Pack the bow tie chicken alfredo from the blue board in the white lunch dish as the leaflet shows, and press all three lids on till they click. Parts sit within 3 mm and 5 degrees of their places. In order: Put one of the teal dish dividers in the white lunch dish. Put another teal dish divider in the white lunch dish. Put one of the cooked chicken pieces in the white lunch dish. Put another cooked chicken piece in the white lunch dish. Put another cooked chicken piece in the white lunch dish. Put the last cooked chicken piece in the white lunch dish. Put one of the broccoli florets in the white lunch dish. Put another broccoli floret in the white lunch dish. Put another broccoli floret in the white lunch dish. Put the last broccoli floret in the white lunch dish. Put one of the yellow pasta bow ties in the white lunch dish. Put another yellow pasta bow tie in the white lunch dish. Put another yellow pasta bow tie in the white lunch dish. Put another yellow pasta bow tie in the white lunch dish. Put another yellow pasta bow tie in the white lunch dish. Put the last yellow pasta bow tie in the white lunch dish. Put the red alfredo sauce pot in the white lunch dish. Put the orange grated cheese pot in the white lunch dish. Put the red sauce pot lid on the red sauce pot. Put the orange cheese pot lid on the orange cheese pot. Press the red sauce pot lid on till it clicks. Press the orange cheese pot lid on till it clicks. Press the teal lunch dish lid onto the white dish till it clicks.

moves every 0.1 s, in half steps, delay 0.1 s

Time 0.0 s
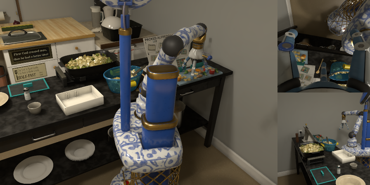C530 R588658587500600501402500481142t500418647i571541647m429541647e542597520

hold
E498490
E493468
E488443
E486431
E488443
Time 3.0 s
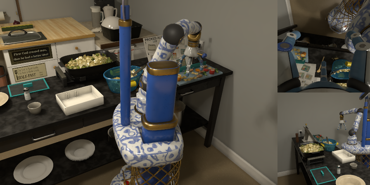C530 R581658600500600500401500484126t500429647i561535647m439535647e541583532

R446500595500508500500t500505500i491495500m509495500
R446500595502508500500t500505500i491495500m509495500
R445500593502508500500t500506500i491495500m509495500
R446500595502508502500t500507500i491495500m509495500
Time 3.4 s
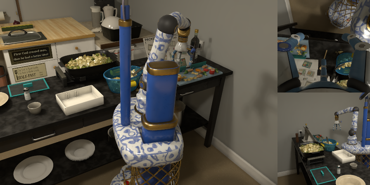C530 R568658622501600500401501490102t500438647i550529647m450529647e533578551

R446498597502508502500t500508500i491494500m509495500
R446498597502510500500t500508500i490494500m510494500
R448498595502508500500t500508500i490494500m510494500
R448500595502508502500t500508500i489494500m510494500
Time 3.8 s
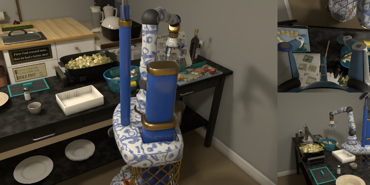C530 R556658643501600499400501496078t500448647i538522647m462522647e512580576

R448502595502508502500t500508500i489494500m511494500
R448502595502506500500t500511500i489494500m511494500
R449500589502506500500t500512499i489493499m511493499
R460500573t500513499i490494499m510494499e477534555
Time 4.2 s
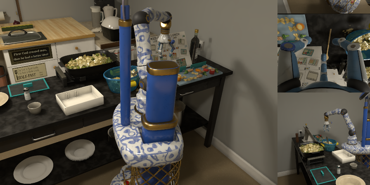C530 R546658660501600499400501500054t500458647i527516647m473516647e504588592

R473500550502502502500t500513500i495497500m505497500
R485498525t500512500i496498500m504498500
R496498508i499500500m501500500
Rt500506497i488494495m512493495
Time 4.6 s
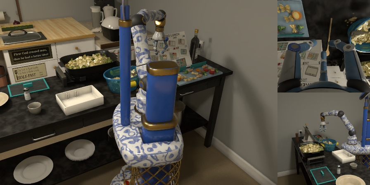C530 R541658669500600499400500502032t500474647i520511647m480512647e502591597

Rt500502500i499499500m501499500
Rt500503499i496498498m504498498
Rt500511496i490494494m510494494
Rt500501501i503502501m497502501
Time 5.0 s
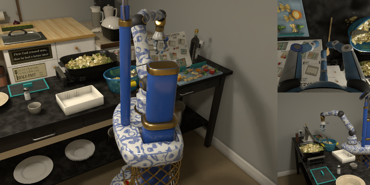C530 R541658669500600500400500502021t500478645i515509645m485509645e503591597

Rt500502499i497498499m503498499
Rt500495503i509505504m492505504
Rm495503503 B499496500
Ri506503503 B498488500
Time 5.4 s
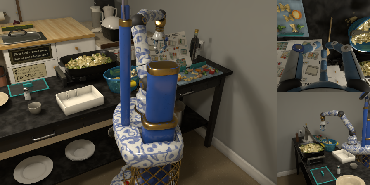C530 R541658669500600500400500502019t500480645i514508645m486508645e503591597

B496480499
B494472499
B492466499
B491459499
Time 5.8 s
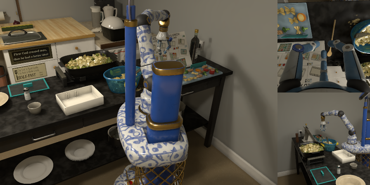C530 R550658669500600500400500502026t500479646i519511647m482510647e514591597

B490454499
R502500500 B490451499
B489448499
B489448499
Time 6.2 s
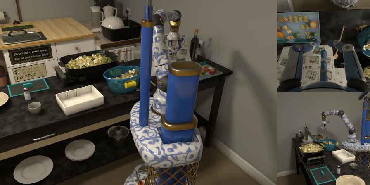C530 R571658668500600500400500502027t500479646i519511647m482510647e536591597

B490449499
B490452499
B490455499
B491459499
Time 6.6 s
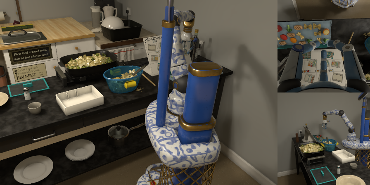C530 R593659668500600500400500503027t500479646i519511647m482510647e557591596

B493466499
B495473499
B496482499
B498490500
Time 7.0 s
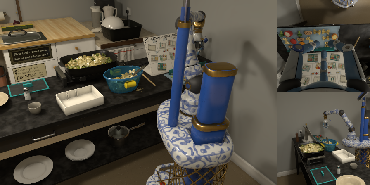C530 R607658667500600500400500503027t500479646i519511647m482510647e569591596

hold
hold
hold
hold
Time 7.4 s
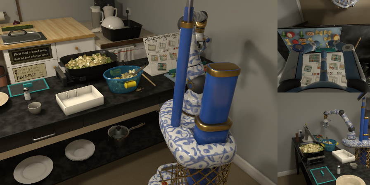C530 R609658667500600500400500503027t500479646i519511647m482510647e570591596

hold
hold
R487512519500520500500
R475524540500542500500
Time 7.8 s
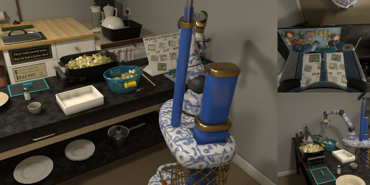C530 R607660670500600500401500513027t500479646i519511647m482510647e569592597

R468532552500556500500
R469532548500564500500
R471530546500566500500e473544542
R469528546502566498500
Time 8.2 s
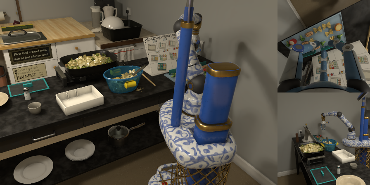C530 R601666679500600499414500551027t500479646i519511647m482510647e564601607

R467530548502566498500
R469530546502562500500
R477526542500548502500
R482520531500532502500
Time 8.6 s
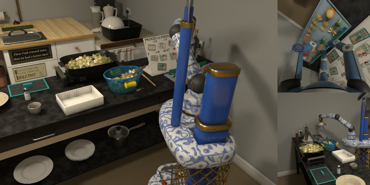C530 R594673690500600499445501584027t500479646i519511647m482510647e562610615

R491510517502516500500
hold
hold
R500500500
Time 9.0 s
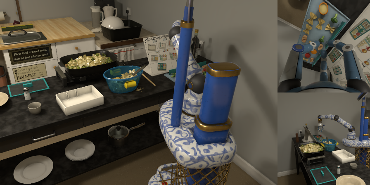C530 R593674691500600500449500586027t500479646i519511647m482510647e561611616

hold
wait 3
R491520511
R482544523
R476562534e492546529
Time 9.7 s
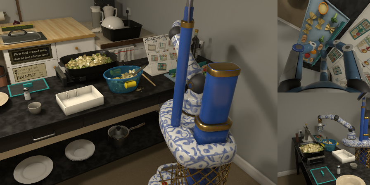C530 R592676692500600500449500586027t500479646i519511647m482510647e561614618

R473568538500502500500
R473570538
R474564536
R482548527
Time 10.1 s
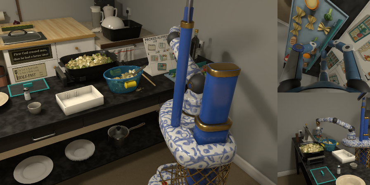C530 R586691700501600499450501586027t500479646i519511647m482510647e561625624

R487532517
R495516508
hold
R500500500
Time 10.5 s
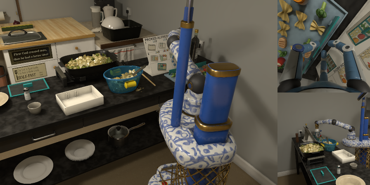C530 R584697704500600499450501586027t500479646i519511647m482510647e561628626

hold
hold
R500498500
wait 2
R502520498
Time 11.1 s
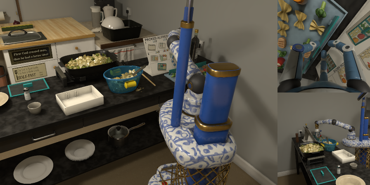C530 R584697703500600500450500586027t500479646i519511647m482510647e561628626

R502540498
R500542498
R500532498
R500522498
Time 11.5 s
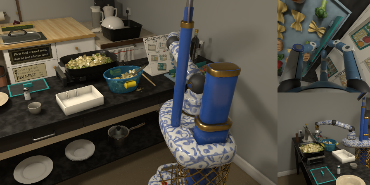C530 R584704703500600500450500586027t500479646i519511647m482510647e560630626

R500516500
R500508500
hold
hold
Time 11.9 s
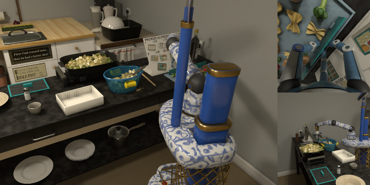C530 R584707703500600500450500586027t500479646i519511647m482510647e560631627

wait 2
Rt500505500i495497500m505497500
hold
Rt500505500i495497500m505497500
Rt500505500i495497499m505497499
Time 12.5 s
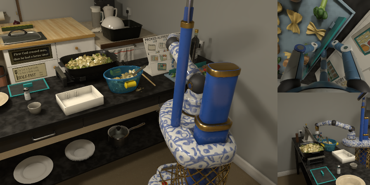C530 R584706703500600500450500586017t500484646i515508647m486508647e560631627

Rt500505500i495497500m505497500
Rt500505500i495497500m505497500
Rt500505500i495498500m504497500
Rt500500499i499500500m505497500
